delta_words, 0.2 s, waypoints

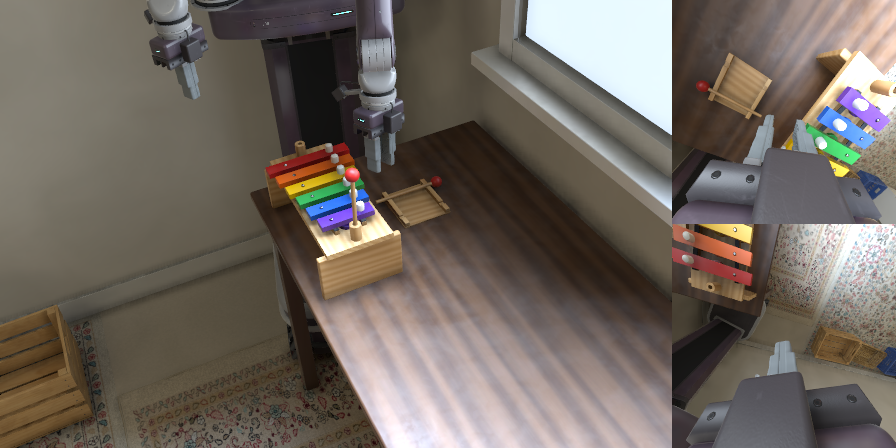R -352 689 1227, 0 100 -1, -64 0 -77, 0. L 5 853 1171, -3 99 -14, -70 -12 -71, 30. Base. Camera 1743, -7 65 76, 100 10 0

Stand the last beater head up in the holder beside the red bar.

R right 0 L right 8 down 12 away 15 tipaway 4 ccw 7 tipleft 4 B500500500
